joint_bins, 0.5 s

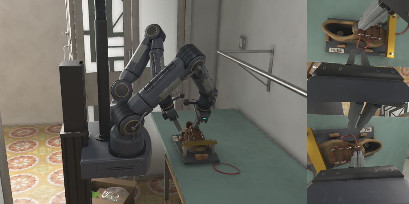R joints -16 49 15 96 -5 40 -149, 423 82 913, -12 42 -90, 3 91 42, 3. L joints -2 33 32 143 -102 46 -59, 340 93 900, 45 -2 -89, -1 -100 2, 16. Torso joints 522. Base. Camera -24 -1472 1535, 14 94 -30, 99 -15 0

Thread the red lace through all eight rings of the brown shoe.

129 130 128 124 128 130 127 0 128 128 128 128 128 128 128 37 128 128 128 128
